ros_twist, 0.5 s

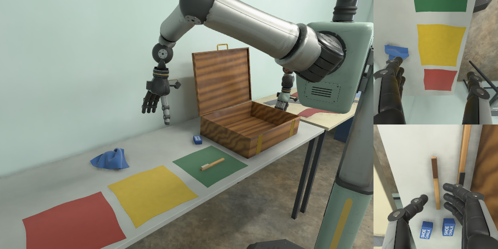R 360 -705 66, 0 1 -100, 22 98 1, 31, tips 0 -25 145, 23 23 146, 0 24 147, -23 24 147. L 569 341 320, 3 14 -99, -94 33 2, 126, tips 0 76 145, 23 -74 147, 0 -74 147, -23 -74 147. Base. Camera -56 1012 684, 53 -74 -41, -81 -59 2

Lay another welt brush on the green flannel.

right_twist: {linear: {x: -0.002, y: 0.002, z: -0.070}, angular: {x: -0.01, y: 0.00, z: -0.02}}
right_gripper: {position: 0.031}
right_thumb: {thumb_x: 0.000, thumb_y: 0.000, thumb_z: 0.000}
right_index: {index_x: 0.000, index_y: 0.000, index_z: 0.000}
right_middle: {middle_x: 0.000, middle_y: 0.000, middle_z: 0.000}
right_ring: {ring_x: 0.000, ring_y: 0.000, ring_z: 0.000}
left_twist: {linear: {x: 0.000, y: 0.000, z: 0.000}, angular: {x: 0.00, y: 0.00, z: 0.00}}
left_gripper: {position: 0.126}
left_thumb: {thumb_x: 0.000, thumb_y: 0.000, thumb_z: 0.000}
left_index: {index_x: 0.000, index_y: 0.000, index_z: 0.000}
left_middle: {middle_x: 0.000, middle_y: 0.000, middle_z: 0.000}
left_ring: {ring_x: 0.000, ring_y: 0.000, ring_z: 0.000}
cmd_vel: {linear: {x: 0.000, y: 0.000}, angular: {z: 0.000}}
